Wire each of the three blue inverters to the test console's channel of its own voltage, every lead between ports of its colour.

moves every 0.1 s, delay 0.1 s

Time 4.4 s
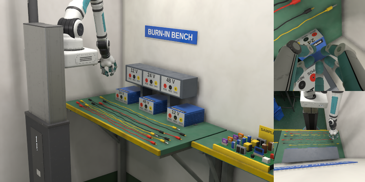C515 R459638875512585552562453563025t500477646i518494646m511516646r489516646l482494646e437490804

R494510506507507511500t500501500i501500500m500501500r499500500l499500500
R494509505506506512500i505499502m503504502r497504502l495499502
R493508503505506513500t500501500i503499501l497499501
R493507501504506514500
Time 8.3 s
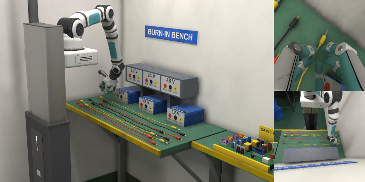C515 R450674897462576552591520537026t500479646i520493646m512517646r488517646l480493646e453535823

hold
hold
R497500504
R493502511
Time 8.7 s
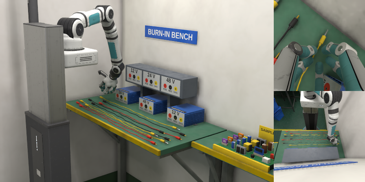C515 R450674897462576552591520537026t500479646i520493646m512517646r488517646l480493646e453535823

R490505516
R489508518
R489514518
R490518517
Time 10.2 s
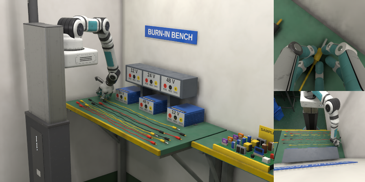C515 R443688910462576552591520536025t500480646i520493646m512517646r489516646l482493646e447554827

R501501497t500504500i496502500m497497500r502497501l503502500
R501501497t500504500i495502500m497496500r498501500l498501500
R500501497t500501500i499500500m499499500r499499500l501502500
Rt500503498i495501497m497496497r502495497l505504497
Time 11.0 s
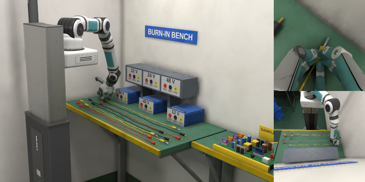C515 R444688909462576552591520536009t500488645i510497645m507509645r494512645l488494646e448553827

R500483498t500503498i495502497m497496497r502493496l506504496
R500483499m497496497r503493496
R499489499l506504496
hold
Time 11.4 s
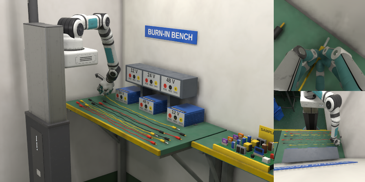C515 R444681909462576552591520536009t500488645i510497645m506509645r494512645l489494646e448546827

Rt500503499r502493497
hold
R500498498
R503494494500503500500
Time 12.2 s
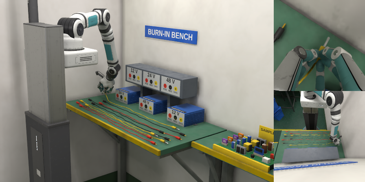C515 R446676905467576556594520527008t500489645i510497645m506509645r494512646l489494646e448538826

R521486459500518499500
R522489456500518500500
R523491454500518500500
R524493453500518500500
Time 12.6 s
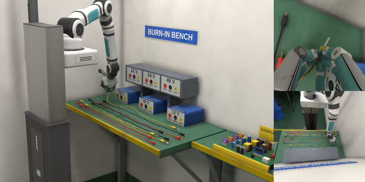C515 R456670889484577562598520501008t500489645i510497645m506509645r494512646l489494646e452525821

R524494453500518500500
R524495454500518500500
R524497454500517500500
R525498454500517500500
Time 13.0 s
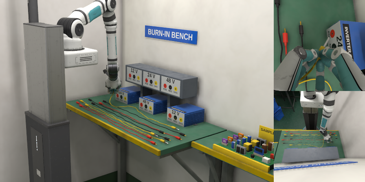C515 R467668868501576564595520474008t500489645i510497645m506509645r494512646l489494646e458519815

R526498454500517500500
R526498454500517500500
R527498455500518499500
R528498456500518499500
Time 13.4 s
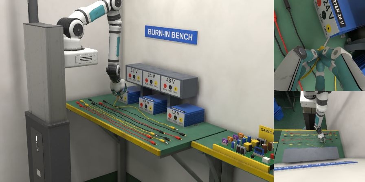C515 R479667848517577562585520451008t500489645i510497645m506509645r494512646l489494646e467518807

R528498457500518500500
R529499458499519500500
R531500460499519500500
R531504462500518500500
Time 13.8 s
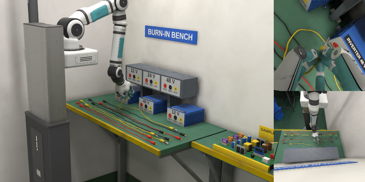C515 R492667829534577554568520429008t500489645i510497645m506509645r494512646l489494646e476517799

R532508464500518499500
R530515471500516499500
R525523478500513500500
R517525487500509500500
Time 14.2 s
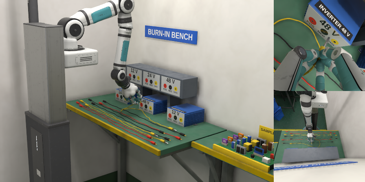C515 R507671813547577544547520414008t500489645i510497645m506509645r494512646l489494646e484522790

R509521495
R503512499
hold
hold
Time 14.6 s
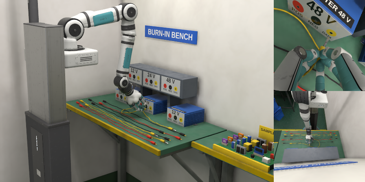C515 R512680810550577540540520411008t500489645i510497645m506509645r494512646l489494646e488531789

R503499502500500499500
R507500504501500498500
R507500504501500498500
R506499504
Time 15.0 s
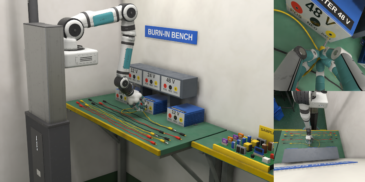C515 R514680811552576540540520411008t500489645i510497645m506509645r494512646l489494646e488532790

R506499504
R507499505
R508499505
R509499506
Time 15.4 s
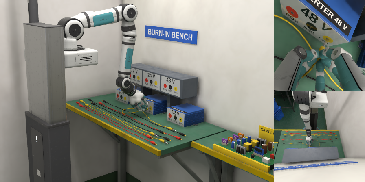C515 R517680813552575540540520411008t500489645i510497645m506509645r494512646l489494646e488532790

R509499506
R509498506
R509497505
R508496505
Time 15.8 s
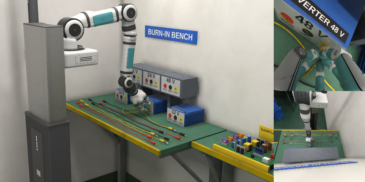C515 R520680816552575540540520411008t500489645i510497645m506509645r493512646l488494646e488531791

R508495505m498496498
R508495505r504493496
R507496504t500501500i499500500m500499500r503495498l505503498
hold
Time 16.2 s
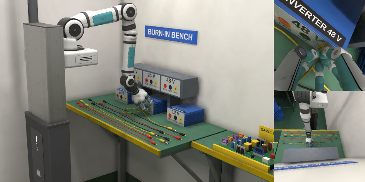C515 R522680817551576540540520411009t500489645i510497645m505509644r491513647l486495647e487530791

hold
hold
R504499502t500500499
R502500501t500498499i501500499m502501500r503497497l504501497
R500500499t500494500i506498500m505504501r500501498l499500498
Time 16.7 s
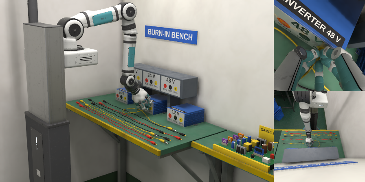C515 R522679817551576540540520411011t500488646i511497645m506510645r490513648l485495648e487530791

R498501498t500492501i509497501m506507501r497504499l495499499
R495501495t500493501l495499500
R493498493t500496501i506498502m503504501r497503501l495499501
R494489491500501500500l498499501
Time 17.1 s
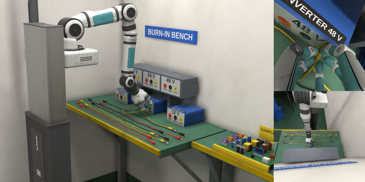C515 R521680817552575540540520411023t500481646i517495646m511515646r489516646l482494646e488531791

R496481488500504500500
R501477481500509500500
R505477474500514500500
R510482471500517500500
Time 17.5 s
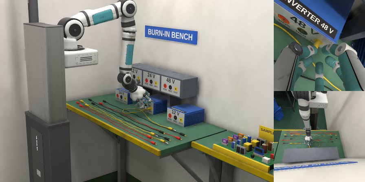C515 R520673811555575536534520408026t500479647i520494647m512517646r487517647l480493647e487524789

R513487470500518500500
R514492471500519500500
R514494471500519500500
R515496471500519500500
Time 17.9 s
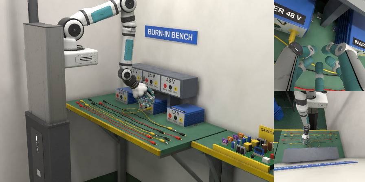C515 R525667798562575521508520402026t500479647i520494647m512517646r487517647l480493647e486518785

R515498472500518500500
R515499472500518500500
R516500472499519500500
R516500472499519500500
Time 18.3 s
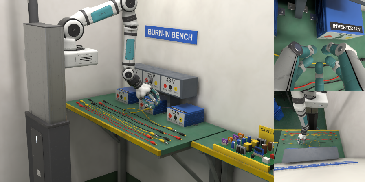C515 R532667785565576503481521404026t500479647i520494647m512517646r487517647l480493647e488517781

R516501473500518500500
R515502473500518500500
R515503472500519500500
R516504472500519500500
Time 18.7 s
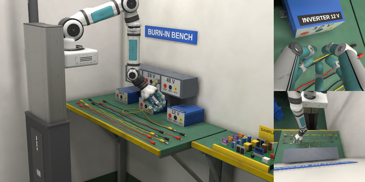C515 R540667772563576484454520413026t500479647i520494647m512517646r487517647l480493647e490519778

R516504473500518501500
R516504473500518500500
R516505473500518500500
R516506473500519500500
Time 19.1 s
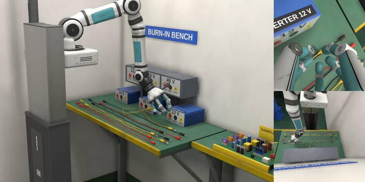C515 R547669760556576468432520430026t500479647i520494647m512517646r487517647l480493647e493522773

R516505473500518500500
R515506474500517500500
R514505477500516500500
R510504482500512500500
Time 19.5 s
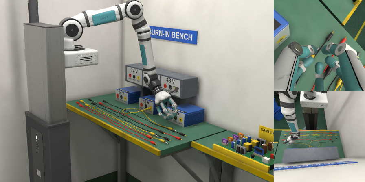C515 R554673748545577454415520451026t500479647i520494647m512517646r487517647l480493647e496527768

R506503488500508500500
R502501494
R500499498499501500500
hold
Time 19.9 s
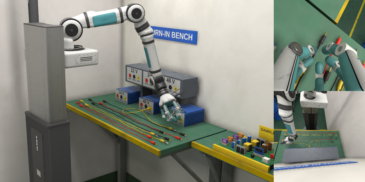C515 R557674742538577448409520463026t500479647i520494647m512517646r487517647l480493647e498531766

hold
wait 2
R499499500
R499500501
hold
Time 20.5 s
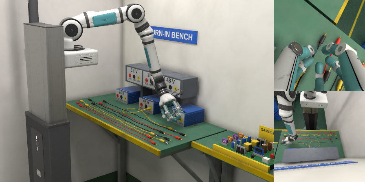C515 R557674742538576448409520463026t500479647i520494647m512517646r487517647l480493647e498531766

hold
hold
R502500493
R505501487
R508505482
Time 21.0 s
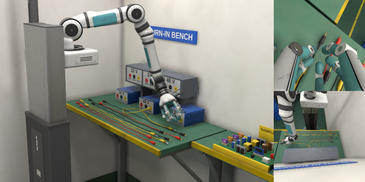C515 R558674741538576448409520463026t500479647i520494647m512517646r487517647l480493647e498531765

R509509479
R510514479
R509518481
R506519486
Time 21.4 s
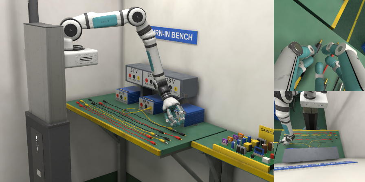C515 R562679733538576448409519463026t500479647i520494647m512517646r487517647l480493647e500536759

R503518492
R500514497
R499510499t500502500i498500500m499499500r501498500l502501500
R499505500t500505500i495501500m497496500r503496500l505502500
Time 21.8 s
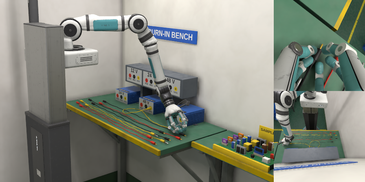C515 R564687729538576448409519463026t500479647i520494647m512517646r487517647l480493647e502545756

R498502501t500505500r503496500l505502500
R498502501t500505500i495502500m497496500r502496500l505502500
R498502501t500505500i495502500m497496500r498500500l499501500
Rt500505500i495502500m497496500r497501500
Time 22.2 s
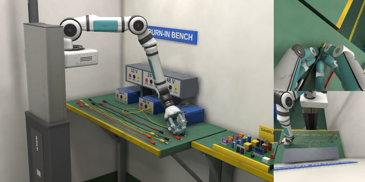C515 R564689729538576448409520463016t500484647i516495647m509513647r492514647l486494647e502546757

Rt500502498i496501497m498498498r500496498l503503498
R498498500501500500500t500503497i494502495m497495496r503492497l507504497
R498494500m497496496l507504497
R499488500t500500499i499500499m500499499r501496499l503503499
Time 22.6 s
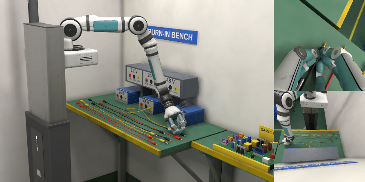C515 R563689729538577448409520463010t500488645i511496645m507510645r493513645l487494646e502546757

R499485500i499500500r500497499
R499483500
R499483500t500500502i500500502m500500502r498501501l498501501
R499489500t500499501i500501500m500501501r500498500l501502499
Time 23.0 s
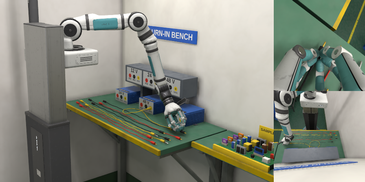C515 R563683729538577448409520463010t500487645i511496645m507509645r493512646l488495646e501540757

Rt500500499i498501498m499499499r501496498l504502498
Rt500503498i494502496m497496496r504493496l508503496
Rt500503498l507503496
Rt500501500i498501499m499499499r501497498l503503498
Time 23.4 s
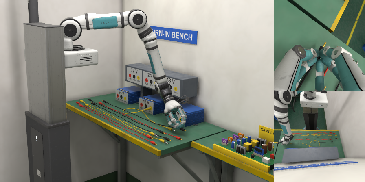C515 R563681730538577448409520463010t500487645i511496645m507509645r493512646l489495646e501538757

R497494503500497500500
R494487507500493500500
R491483510500488500500
R489482512500484500500
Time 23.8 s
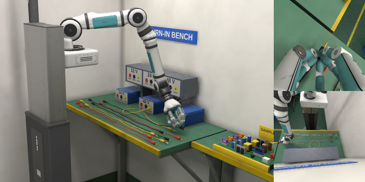C515 R562678731540577450411520458010t500487645i511496645m507509645r493512646l489495646e501535757

R489483513500483500500
R489486514500482500500
R490489513500481500500
R491491511500481500500
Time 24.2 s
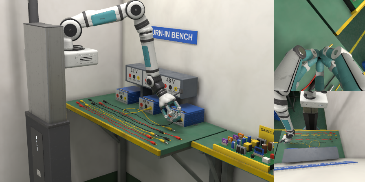C515 R558671737552577462425520437009t500488645i511496645m507509645r493512646l489496646e498525757

R491494511501482500500
R491495511501482500500
R492496510500481500500
R493496510500481500500
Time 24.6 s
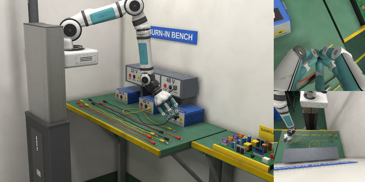C515 R555668743560577478445520419009t500488645i511496645m506509645r493512646l489496646e497520754

R493497511500481500500
R493498511501481500500
R493498511501481500500
R494498511500481500500
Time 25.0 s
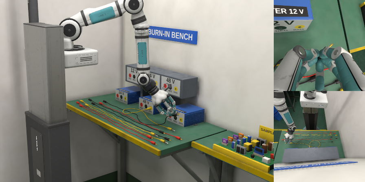C515 R552667749564577496471520406009t500488645i511496645m506509645r493512646l489496646e496519750

R495498512500481500500
R496498511500482500500
R496499512500482501500
R497501513501481501500
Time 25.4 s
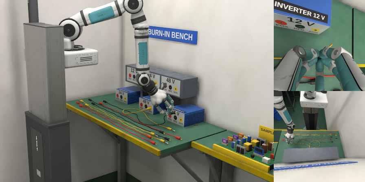C515 R550667754562577514498519402009t500488645i511496645m506509645r493512646l489496646e496518745

R498504513501481500500
R498507513500481500500
R500515513500483500500r501497499
R501524513500485500500
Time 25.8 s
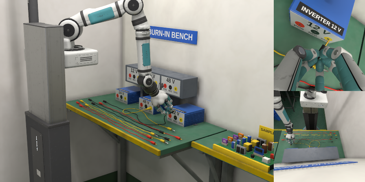C515 R549669761555578531526519405009t500488645i511496645m507509645r493511645l489496646e497520742

R502525510501490500500
R502520505501496500500t500502499i497501498m498497499r502496498l505502498
R500511502t500503498i495502497m497496498r503494497l507502496
R499503501
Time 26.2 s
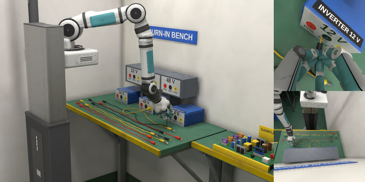C515 R550679765549578539540520411009t500488645i511496645m507509645r494511645l488496646e500531741

hold
Rl506503497
hold
R499499500500503500500
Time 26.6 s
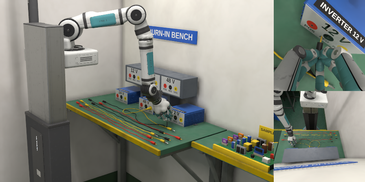C515 R550680765549578539540520411007t500488645i510496645m507508645r494510645l489496646e501532741

R498499500499506500500
R498499500499510501500
R498499500499514501500
R498499501499516501500
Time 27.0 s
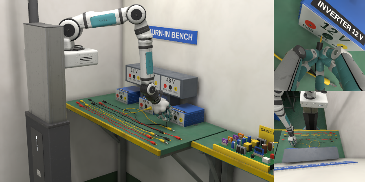C515 R550680765552578534532519407007t500488645i510496645m507508645r494510645l489496646e501531744

R497500501499515501500
R498499500499512501500
R498499500500509501500
R498499500500505500500
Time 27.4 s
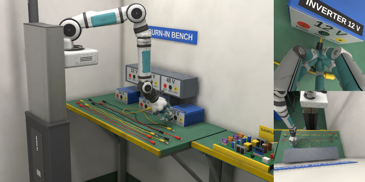C515 R550681765557580521511518402007t500488645i510496645m507508645r494510645l489496646e500530751

hold
hold
R502500500500499501500
R504500501
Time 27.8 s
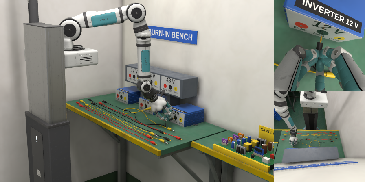C515 R549681765557580519507518402007t500488645i510496645m507508645r494510645l489496646e500530752

R504499502500499500500
R504499503
R505499504500495499500
R505499505501491498500
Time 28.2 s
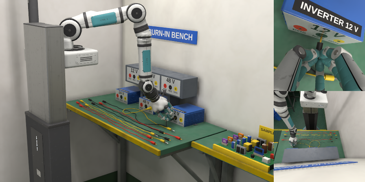C515 R552681766557580520508518402007t500488645i510496645m507508645r494510645l489496646e500530752

R505499504502488497500
R506499504502487497500
R507498504501491498500
R507497504
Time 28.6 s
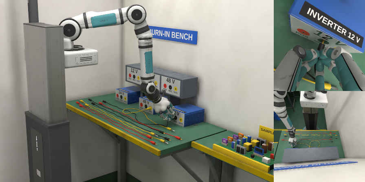C515 R554681768555578530524519405008t500488645i510496645m506509645r494511646l489496646e501532748

R507497505
R507496505t500502499
R509495505
R509496505t500500501i499501499m499499499r501496498l505501497
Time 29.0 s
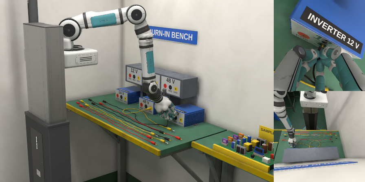C515 R555680770554578532527519406008t500488645i510497645m506509645r494512646l487496647e501532749

hold
R506498503
hold
Ri498501499
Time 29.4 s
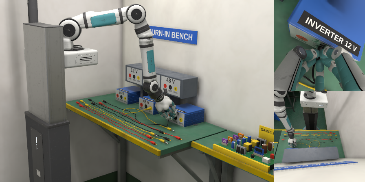C515 R556679770554578532527519406010t500488646i511497645m506509645r492512646l485497647e500531749

Rt500501499i497501499r503495498l508501497
R504499502t500499499i499500500m501500500r501497498l505500497
R502500501t500495501i505498501m504504501r498501500l500498499
R500501499t500492501i509497501m506507502r496504500l496497499
R498502498t500493501r496505501l495497500
R495501496i508498502r495505501
